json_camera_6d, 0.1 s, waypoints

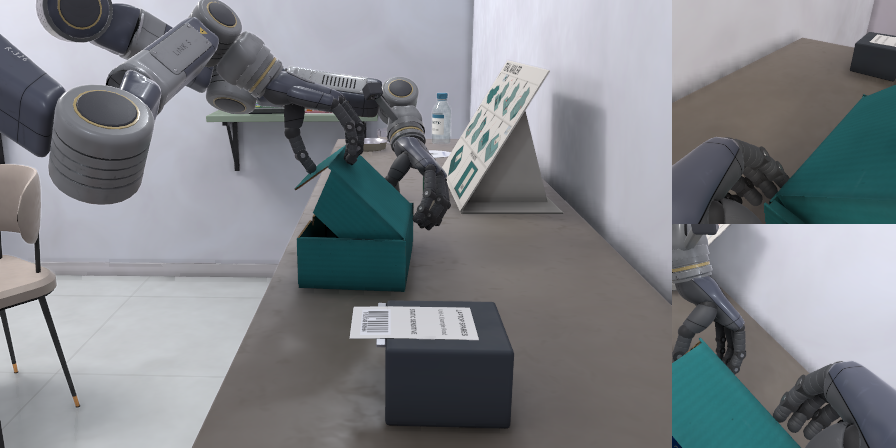R -9 -93 1030, 25 93 27, 96 -27 7, 41, tips 14 18 124, 22 74 125, 4 74 126, -13 75 122, -27 77 109. L 105 -18 1161, -39 90 -20, -73 -16 66, 60, tips 15 -10 124, 21 -85 126, 4 -85 125, -13 -85 122, -28 -87 110. Base. Camera 342, -1 -97 -26
{"right": {"position": [-0.009, -0.093, 1.030], "rotation": [-0.134, -0.241, 0.961, 0.960, -0.272, 0.065], "gripper": 0.041, "thumb": [0.014, 0.018, 0.124], "index": [0.022, 0.074, 0.125], "middle": [0.004, 0.074, 0.126], "ring": [-0.013, 0.075, 0.122], "little": [-0.027, 0.077, 0.109]}, "left": {"position": [0.105, -0.018, 1.161], "rotation": [-0.563, -0.406, -0.719, -0.729, -0.165, 0.664], "gripper": 0.060, "thumb": [0.015, -0.010, 0.124], "index": [0.021, -0.085, 0.126], "middle": [0.004, -0.085, 0.125], "ring": [-0.013, -0.085, 0.122], "little": [-0.028, -0.087, 0.110]}, "base": [0.000, 0.000, 0.000]}

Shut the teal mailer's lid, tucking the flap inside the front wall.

{"right": {"position": [-0.003, -0.084, 1.034], "rotation": [0.022, -0.242, 0.970, 0.952, -0.292, -0.094], "gripper": 0.040, "thumb": [0.014, 0.019, 0.124], "index": [0.021, 0.073, 0.125], "middle": [0.004, 0.074, 0.126], "ring": [-0.013, 0.075, 0.121], "little": [-0.027, 0.077, 0.109]}, "left": {"position": [0.104, -0.018, 1.162], "rotation": [-0.557, -0.406, -0.725, -0.734, -0.167, 0.658], "gripper": 0.059, "thumb": [0.015, -0.010, 0.124], "index": [0.021, -0.084, 0.125], "middle": [0.004, -0.085, 0.125], "ring": [-0.013, -0.085, 0.122], "little": [-0.027, -0.087, 0.109]}, "base": [0.001, 0.000, 0.001]}
